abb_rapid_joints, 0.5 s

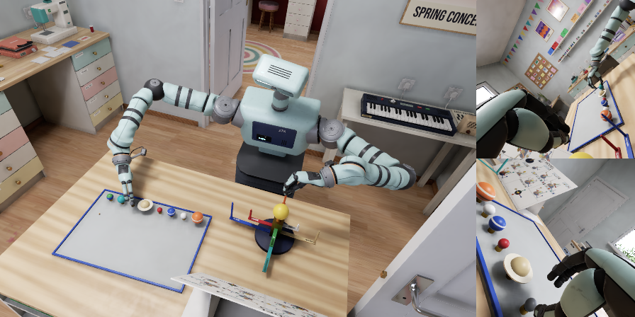R joints 79 104 -76 93 161 -33 -49, 586 -432 61, 29 18 -94, 81 48 34, 33, tips 13 16 104, 20 62 105, 5 62 105. L joints 75 76 -30 115 126 -50 1, 517 106 215, 22 -50 -84, -33 77 -55, 0, tips 13 -35 104, 20 -42 105, 5 -41 105. Torso joints 134. Base. Camera 1153 86 888, -72 -17 -67, -28 96 7
T_ROB_R: MoveAbsJ [78.6,104.3,-76.3,92.6,161.0,-33.2,-49.3], vmax, fine, tool0;
T_ROB_R: g_MoveTo 33.4;
T_ROB_R: Set_thumb [12.6,16.0,104.3];
T_ROB_R: Set_index [20.2,61.8,105.4];
T_ROB_R: Set_middle [5.4,62.1,104.9];
T_ROB_L: MoveAbsJ [74.7,76.2,-30.1,115.3,125.6,-50.0,0.6], vmax, fine, tool0;
T_ROB_L: g_MoveTo 0.0;
T_ROB_L: Set_thumb [12.7,-34.8,104.5];
T_ROB_L: Set_index [19.6,-41.7,105.2];
T_ROB_L: Set_middle [5.3,-41.0,105.0];
Set_torso [134.2];
Set_base [0.0,0.0,0.0];

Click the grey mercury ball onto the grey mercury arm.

T_ROB_R: MoveAbsJ [76.3,103.5,-76.1,92.6,162.9,-31.4,-53.0], vmax, fine, tool0;
T_ROB_R: g_MoveTo 14.9;
T_ROB_R: Set_thumb [13.0,26.0,102.8];
T_ROB_R: Set_index [19.7,56.0,104.6];
T_ROB_R: Set_middle [5.4,57.5,104.2];
T_ROB_L: g_MoveTo 0.3;
T_ROB_L: Set_thumb [12.8,-38.1,103.5];
T_ROB_L: Set_index [19.0,-39.7,104.4];
T_ROB_L: Set_middle [5.1,-39.5,104.2];
Set_base [0.0,0.1,0.0];
